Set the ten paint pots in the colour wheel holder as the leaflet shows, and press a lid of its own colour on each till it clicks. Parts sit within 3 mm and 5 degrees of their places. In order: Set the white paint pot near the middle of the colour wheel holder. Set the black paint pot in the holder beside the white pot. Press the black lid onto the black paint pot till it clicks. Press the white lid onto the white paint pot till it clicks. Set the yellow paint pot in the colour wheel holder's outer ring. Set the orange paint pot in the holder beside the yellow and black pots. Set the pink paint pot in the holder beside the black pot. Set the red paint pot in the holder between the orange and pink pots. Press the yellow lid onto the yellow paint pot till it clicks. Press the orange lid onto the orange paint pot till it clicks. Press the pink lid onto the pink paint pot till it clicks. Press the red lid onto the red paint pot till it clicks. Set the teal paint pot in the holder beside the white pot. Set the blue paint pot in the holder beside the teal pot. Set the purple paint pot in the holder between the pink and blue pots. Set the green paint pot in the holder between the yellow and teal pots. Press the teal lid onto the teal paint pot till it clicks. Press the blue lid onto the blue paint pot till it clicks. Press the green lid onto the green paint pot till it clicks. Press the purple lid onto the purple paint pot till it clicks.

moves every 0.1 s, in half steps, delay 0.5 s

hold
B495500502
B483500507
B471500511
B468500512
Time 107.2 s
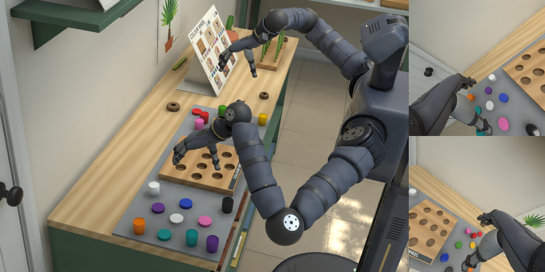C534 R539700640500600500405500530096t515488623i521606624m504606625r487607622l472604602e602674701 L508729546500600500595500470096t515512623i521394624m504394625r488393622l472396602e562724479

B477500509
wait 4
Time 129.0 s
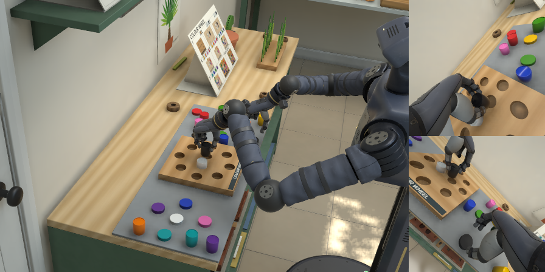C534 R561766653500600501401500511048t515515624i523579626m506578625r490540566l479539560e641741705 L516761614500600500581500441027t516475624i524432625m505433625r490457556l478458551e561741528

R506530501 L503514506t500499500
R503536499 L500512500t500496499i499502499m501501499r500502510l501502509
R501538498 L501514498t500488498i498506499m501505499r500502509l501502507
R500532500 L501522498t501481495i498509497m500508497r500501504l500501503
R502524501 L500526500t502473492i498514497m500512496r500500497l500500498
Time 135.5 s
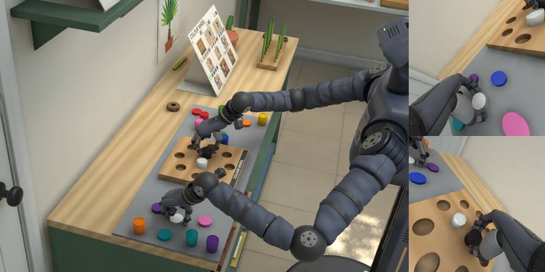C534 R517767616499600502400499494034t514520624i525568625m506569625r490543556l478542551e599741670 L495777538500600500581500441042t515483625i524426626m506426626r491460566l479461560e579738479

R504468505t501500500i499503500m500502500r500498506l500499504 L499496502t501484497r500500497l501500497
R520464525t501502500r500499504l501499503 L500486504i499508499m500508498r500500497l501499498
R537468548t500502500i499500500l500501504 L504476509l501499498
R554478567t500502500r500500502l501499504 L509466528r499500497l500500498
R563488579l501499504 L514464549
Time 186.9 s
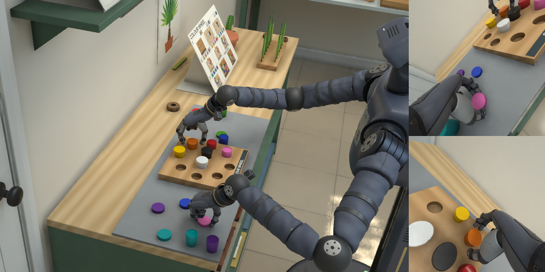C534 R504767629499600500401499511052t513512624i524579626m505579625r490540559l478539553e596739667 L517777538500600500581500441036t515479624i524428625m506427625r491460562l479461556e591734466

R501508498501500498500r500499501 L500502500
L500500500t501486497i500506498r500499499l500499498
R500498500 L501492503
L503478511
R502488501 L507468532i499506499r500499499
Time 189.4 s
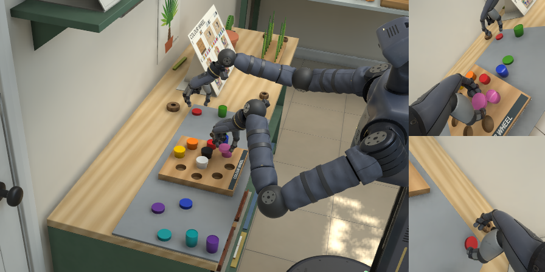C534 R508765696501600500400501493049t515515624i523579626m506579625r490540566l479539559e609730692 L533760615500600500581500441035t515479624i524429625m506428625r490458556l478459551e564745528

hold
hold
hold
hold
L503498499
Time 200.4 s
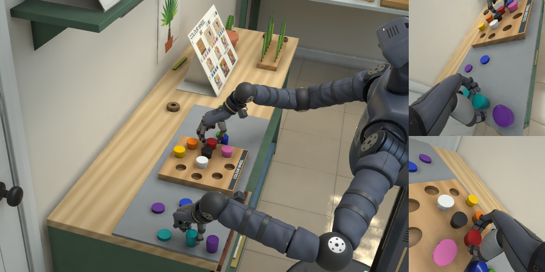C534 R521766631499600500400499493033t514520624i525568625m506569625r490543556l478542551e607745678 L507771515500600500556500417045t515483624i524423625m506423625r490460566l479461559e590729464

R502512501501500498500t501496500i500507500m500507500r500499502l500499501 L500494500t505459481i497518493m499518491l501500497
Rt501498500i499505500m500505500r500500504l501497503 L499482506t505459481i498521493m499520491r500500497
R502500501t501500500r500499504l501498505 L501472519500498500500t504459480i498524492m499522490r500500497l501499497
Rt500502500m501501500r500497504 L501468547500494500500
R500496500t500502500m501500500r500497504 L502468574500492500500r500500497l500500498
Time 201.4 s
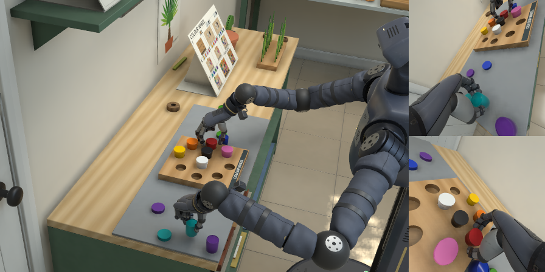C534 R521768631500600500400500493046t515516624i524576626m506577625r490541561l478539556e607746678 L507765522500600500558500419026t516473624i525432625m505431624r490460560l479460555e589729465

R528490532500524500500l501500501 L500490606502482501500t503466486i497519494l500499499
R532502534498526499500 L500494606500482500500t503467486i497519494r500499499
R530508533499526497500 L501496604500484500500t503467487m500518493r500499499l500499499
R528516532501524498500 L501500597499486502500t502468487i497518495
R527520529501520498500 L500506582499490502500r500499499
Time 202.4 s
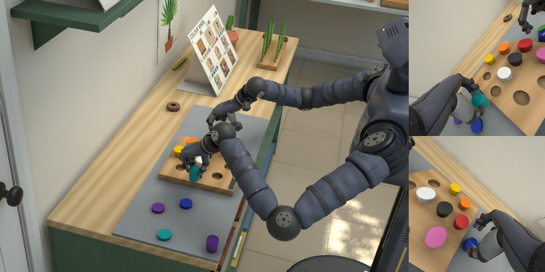C534 R531763642500600500403500522044t515517624i524576626m507577625r490540566l479540559e612746683 L507759578500600499579499439027t515473624i524431625m506431625r490458556l478458551e567739498

R500500500 Lt503469488
hold
hold
Lt502467487i498518494m501517493
hold
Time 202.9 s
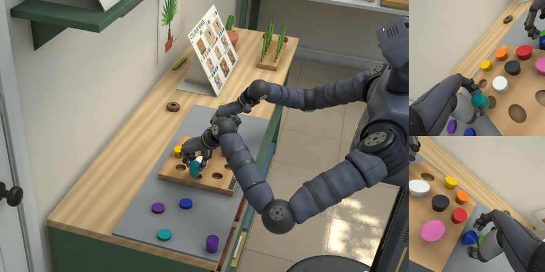C534 R534765644501600500404501528044t515517624i524576626m507577625r490540566l479540559e615748685 L507761585500600500581499441027t515474624i524431625m506431625r490457556l478458551e564740505

L503498499
hold
hold
hold
R500506500 L507506508t501483495i498509498m499509497
R500512500502502501500 L514514517t501500500i500501500m500501500
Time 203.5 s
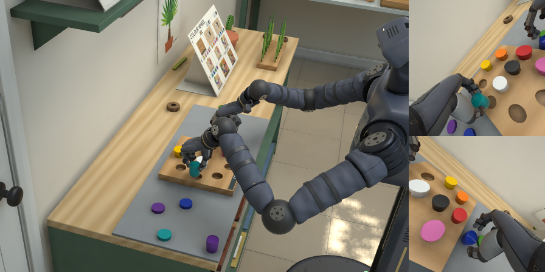C534 R534766644501600500404501527044t515517624i524576626m507577625r490540566l479540559e615748685 L507761585500600500580500441027t515474624i524432625m506431625r490457556l478458551e564740505

R500516500 L511516513t500499500i500501500
R501518498 L504512505i500501500m501501500
R501518498 L502512501t500492499i499502500m500502499r500503510l501503509
R500514500 L500514500t501484497i498506499m499506498r500502508l501502507
L500522500t502477494i498510498m499510497r500501503l501501503
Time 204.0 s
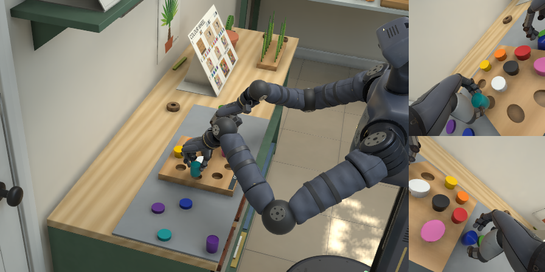C534 R533766644501600500404501528044t515517624i524576626m507577625r490540566l479540559e615749684 L508762586501600500581499441028t515474624i524432625m506431625r490457556l478458551e565741505

L500526500t502477493i498512497m500512496r500500497l501499498
L500518500t502479494m500511496r500500497
Lt501482495i499510497m500510497r500500497l500500498
Lt501484495i499509497m500508497l500500498
Lt501485496i499508498r500499497l500500498
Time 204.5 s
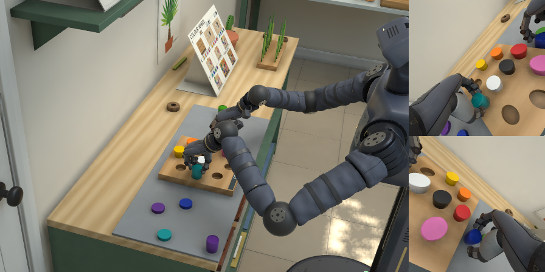C534 R533771644500600500404500528044t515517624i524576626m507577625r490540566l479540559e617750684 L509766587500600500580500441029t515474624i524431626m506430625r490459563l479461557e566743506

Rt500504500i500495500m500496500 Lt501489498i499506499m500506499
R500502500t500512500i500488500m500488500 Lt500496500i500502500m500502500r500500501l500500501
R500504500t500509500i500492500m500492500 Lt500501500i500499500m500499500
Rt501512498i499494499m500495499r500500499l500500499 L500496500t500501500i500498500m500498500
Rt502525492i498489496m499491495r500500497l500500498 L500494500t500502500i500496500m500497500
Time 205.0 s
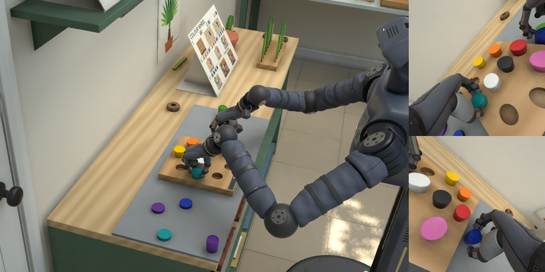C534 R533771644500600500404500528044t515517624i524576626m507577625r490540566l479540559e617750684 L509769587500600500580500441028t515474624i524431625m506430625r490459559l479460553e567744506

R503498499t504538484i497482493m499483492l500500497 L500482500t500503500i500496500m500496500
R500492500t505539482i497479493m499481492r500500497 L502468497t500506500i499495500m500495500r500500502l500500502
R500480500t505541481i497476492m499479491r500500497l501500498 L505460475m500497500r500500504l500501504
R501468498m499478491l501501498 L510464450
R499448493500498500500t505541480i497475491r500500497l500501498e479476504 L514474423r499500503
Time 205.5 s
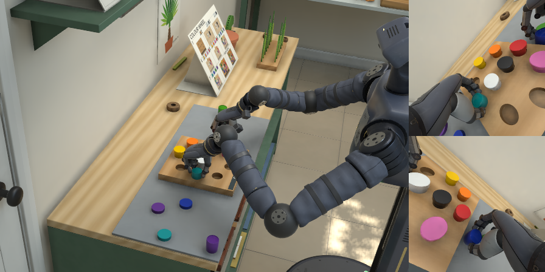C534 R533771644500600500404500528029t515524624i524569626m507569625r490540565l479540559e617751684 L509768587500600500581499441033t515477625i525429626m506428626r490459559l479460554e567744506

R498436487500496500500t505540481i497477492m500479491l500500498 L518484402l501500502
R494442462500492500500t504537484i497479493m501482492r500500497l500500498 L518492393r500500502e543478407
R492458433500488500500t504533486i496481494m501483493l500501498 L518496393r500500502e550472407
R489474414500484500500t504531488i497482495m500484494r499501498l500501498 L518500395
R488486404500482500500t503530489i497483495m499485495 L518502395
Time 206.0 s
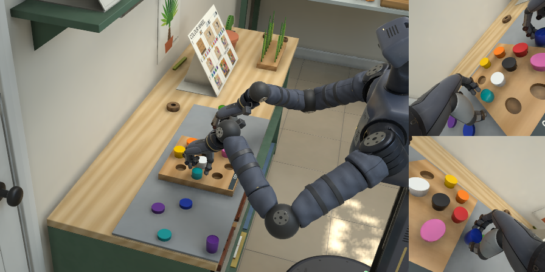C534 R534766644500600500404500528027t515527624i524568625m505568625r491540561l479540555e616749684 L511760580500600500580500441043t515482625i524424626m506424626r490459563l478461558e566741502

R487496401500480500500t503529490i498484495m499486495l500501499 L518504395
R487500401500478500500t503527490i497485495m499487495r500501499e464482454 L518506395
R487508401500478500500t503526491e464474462 L520508394
R487514405499480502500t503525492i497486496r500502499e470482456 L519510396
R489518414499484502500t504530489i498483495m500485494 L516512406
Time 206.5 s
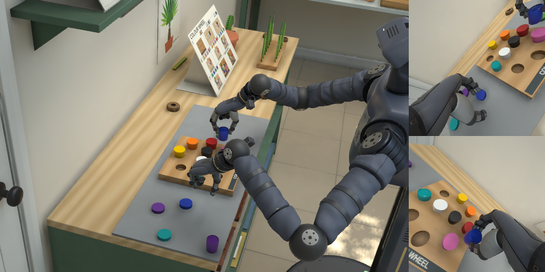C534 R531754628500600500402500518027t515526624i524568625m506568625r490541557l479541552e605744678 L515759551500600500580500441044t515483625i524424626m506424626r490459566l479461559e579735477

R492522429500488500500t504533487i498482494m500484494 L512514417
R494522453t504534487i498481494 L510514441
R496520475497496501500t504534486 L506512464500498500500
R499512490 L503508483
hold
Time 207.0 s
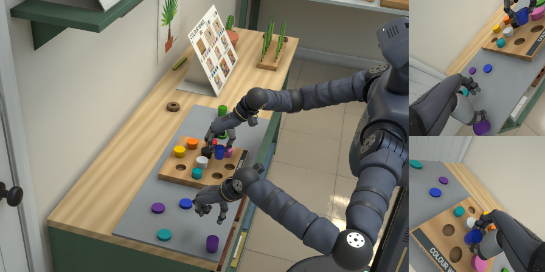C534 R527756601500600501400500498028t515526624i523568625m505568625r490542556l478542551e595739664 L520761522500600500580500441044t515483625i524424626m506424626r490459566l479461559e598719457

hold
Rt504533487
hold
Rt504532488i497482495
hold
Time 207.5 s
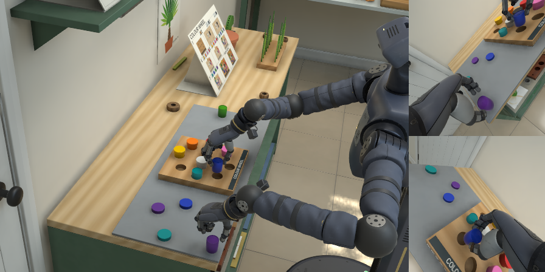C534 R526761592500600500400500493027t515526624i524568625m506568625r490543556l478542551e593741656 L522764510500600500581500441044t515483625i524424626m506424626r490459566l479461559e605701451

Rt503531488m500485494
R501500498t502523493i498487496m500489496 L502500501
R503506490t501508498i499496499m500496499 L502508501
R505514482t500499500i500501500m499500500 L500516500
R503514486t500501500 L500522500
R501512494 L500526500
R501512498t501508499i499496499m501497499r500497510l501497508 L500524500
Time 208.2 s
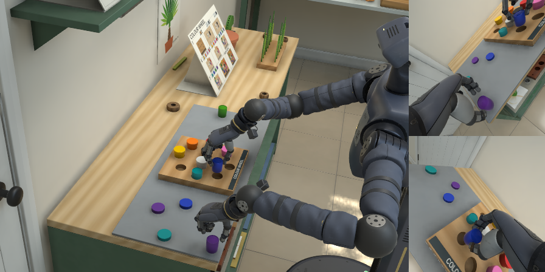C534 R526761592500600500400500493027t515526624i524568626m506568625r490543556l478542551e594741657 L522764510500600500581500441044t515483625i524424626m506424626r490459566l479461559e605701451

R500516500t502516497i499491498m501493498r500498507l501497506 L500518500
R500522500t502524493i498487497m500489496r500500503l500499502
R502526501m500488496r500500497l500500498
R502518501t502521494i498489497m500490496r500500497
Rt502518495i498490497m500491497r500500497l501501498
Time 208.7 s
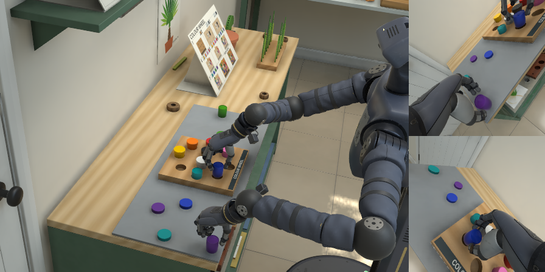C534 R527764589500600500400500493031t514523624i524570626m505569625r490543556l478542551e594742655 L522768510500600500581500441044t515483625i524424626m506424626r490459566l479461559e605704451

Rt502517496i499491498l501501498
Rt502516496m500493498r500501497l500501498
Rt501512497i499494498m500494498r500500498 Lt500495500i500505500m500505500
R500500500t500504499i499498499m500498499r500500501l500500501 L500502500t500488500i500512500m500512500
R500498500t500499500i499501500m500501500 L500504500t501487498i499506499m500506498r500500499l500500499
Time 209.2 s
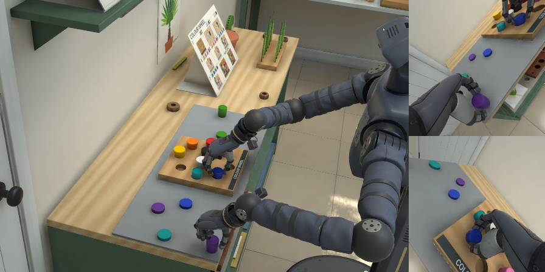C534 R527769589500600500400500493028t514526624i524569626m506569625r490541560l479540555e595745655 L522771510500600500581500441044t515483625i524424626m506424626r490459566l479461559e605705451

Rt500498500i500502500m500502500 Lt500497499i500503499m500503499r500501500l500500501
R500494500t500497500i500503500m500503500 Lt501485496i499508498m500508497r500500499l500500499
R500482500t500496500i500504500m500504500 L500498500t503469489i498517495m499517494r500500497l500500498
R501470503t500494500i500505500m500505500r500500502l500500502 L502492501t506455479i497524492m499524490l501500497
R502464524t501496500r500498503 L502478501t506455478r500500497
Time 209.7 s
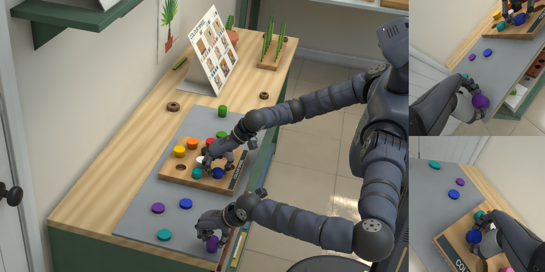C534 R527769589500600500400500493030t514524624i524569625m506569625r490541558l478541553e595745655 L522771510500600500581500441031t515476625i524431626m506430626r490459566l479461559e605705451

R504462550500502500500r500498503 L501464503i497523492r500500497l501499497
R504472578500504500500m500501500r500499503l500500502e511488559 L500450512
R506484595 L503442527t505459480i497522492m499521490r500500497l500500498
R506490604500504500500r500500502l500500502 L508448555t504463484i497520493m500520492r500499497l500500498
R507494602500506500500r500500502 L514464581t504466487i497519494m500518493l500500498
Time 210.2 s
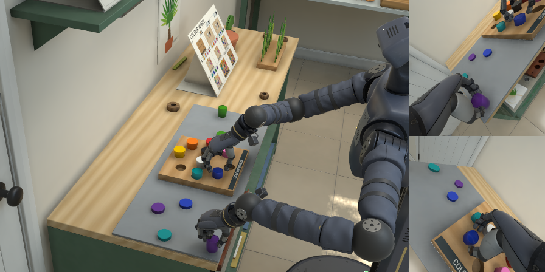C534 R527764590500600500400500493041t514518625i524575625m506575625r490541560l478541555e595743655 L522770510500600500581500441027t515474624i524432625m506432625r490460563l479461557e605705451

R507498602501506498500r500501502l501499502 L515474596t503469488i498517494m501517493r500499498l500499498
R506498604501504498500 L512478601t503470489i498516495m500516494r500499498
R506500604500504500500l500499501 L515482605t503472490i498515496m500515494l500499499
R506502604500506500500l500499501 L516486606r500499499l500499499
R506502604500506500500e546488558 L516488603500502500500t503473491i498514496m499514495r499499499
